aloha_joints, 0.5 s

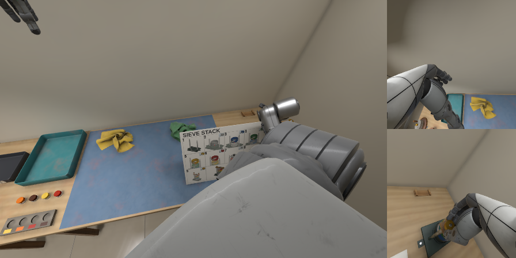R joints -22 21 44 120 5 -90 47, 190 -710 184, 1 1 -100, 11 -99 -1, 22, tips 15 31 134, 25 69 135, 6 69 135, -12 65 132. L joints 106 29 -61 83 71 -97 73, 693 -61 670, 0 0 -100, -100 0 0, 104, tips 9 10 133, 25 -112 135, 6 -113 135, -11 -113 131. Torso joints 891. Base. Head -43 52. Camera 109 -55 783, 45 -43 -79, -69 -73 0
[1.858, 0.510, -1.069, 1.451, 1.240, -1.700, 1.279, 1.00, 0.009, 0.010, 0.133, 0.025, -0.112, 0.135, 0.006, -0.113, 0.135, -0.011, -0.113, 0.131, -0.392, 0.360, 0.760, 2.100, 0.092, -1.571, 0.826, 0.21, 0.015, 0.031, 0.134, 0.025, 0.069, 0.135, 0.006, 0.069, 0.135, -0.012, 0.065, 0.132, 0.891, 0.000, 0.000, 0.000, -0.758, 0.900]

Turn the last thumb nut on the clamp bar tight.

[1.858, 0.509, -1.069, 1.450, 1.240, -1.700, 1.279, 1.00, 0.009, 0.010, 0.133, 0.025, -0.112, 0.135, 0.006, -0.113, 0.135, -0.011, -0.113, 0.131, -0.631, 0.485, 0.781, 2.094, 0.640, -1.220, 0.284, 0.27, 0.015, 0.028, 0.134, 0.025, 0.073, 0.135, 0.006, 0.074, 0.135, -0.012, 0.069, 0.132, 0.891, 0.000, 0.000, 0.000, -0.757, 0.900]
